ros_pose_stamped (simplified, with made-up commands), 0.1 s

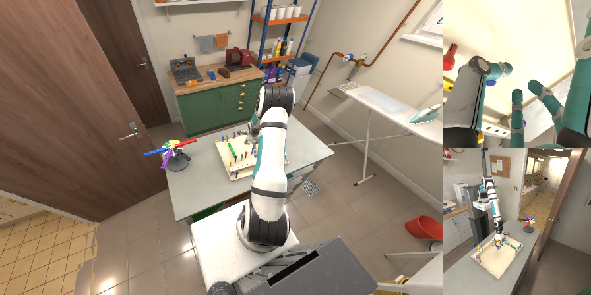R 588 -335 108, 24 -24 -94, -4 -97 24, 33, tips 0 -25 146, 113 -37 129, 15 20 147, -14 20 147, -113 -37 129. Base. Camera 13 155 933, 58 -24 -78, -39 -92 0
pose: {position: {x: 0.5876, y: -0.3353, z: 0.1080}, orientation: {x: 0.985, y: -0.003, z: 0.124, w: 0.123}}
gripper: {position: 0.0334}
thumb: {thumb_x: 0.0000, thumb_y: -0.0247, thumb_z: 0.1465}
index: {index_x: 0.1133, index_y: -0.0369, index_z: 0.1287}
middle: {middle_x: 0.0146, middle_y: 0.0201, middle_z: 0.1465}
ring: {ring_x: -0.0142, ring_y: 0.0201, ring_z: 0.1466}
little: {little_x: -0.1129, little_y: -0.0367, little_z: 0.1291}
base: {forward: 0.0000, left: 0.0000, turn_left: 0.000}

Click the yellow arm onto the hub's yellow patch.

pose: {position: {x: 0.5869, y: -0.3351, z: 0.0799}, orientation: {x: 0.984, y: -0.002, z: 0.125, w: 0.124}}
gripper: {position: 0.0332}
index: {index_x: 0.1133, index_y: -0.0371, index_z: 0.1286}
middle: {middle_x: 0.0145, middle_y: 0.0195, middle_z: 0.1464}
ring: {ring_x: -0.0143, ring_y: 0.0197, ring_z: 0.1464}
little: {little_x: -0.1130, little_y: -0.0367, little_z: 0.1293}
